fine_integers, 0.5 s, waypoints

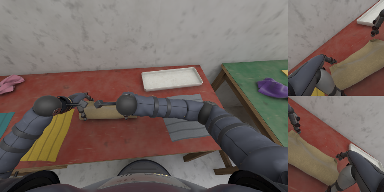R 428 90 883, 0 7 -100, 100 4 0, 96, tips 15 -12 123, 23 106 124, 6 106 125, -10 40 66, -21 39 60. L 423 291 881, -1 -7 -100, -100 -3 1, 96, tips 15 12 123, 23 -101 126, 6 -106 125, -10 -40 66, -21 -39 60. Base. Head 0 54. Camera 123 1 1408, 58 0 -81, 0 -100 0
42796,9028,88252,-21408,-22299,-731,9600,1508,-1182,12313,2342,10557,12421,643,10608,12533,-1001,3992,6603,-2106,3857,5986,42269,29110,88144,22119,-21528,696,9600,1497,1227,12286,2346,-10138,12568,626,-10641,12539,-968,-4034,6589,-2115,-3893,5969,0,0,0,6,9485

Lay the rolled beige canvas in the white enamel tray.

42756,10210,86211,-21385,-22305,-779,9600,1514,-1191,12313,2347,10584,12481,642,10641,12478,-1026,3977,6637,-2071,3862,5997,42368,29701,86147,22138,-21519,700,9600,1502,1238,12282,2387,-10548,12369,615,-10626,12556,-969,-4032,6598,-2089,-3906,5916,1,0,7,-13,9478
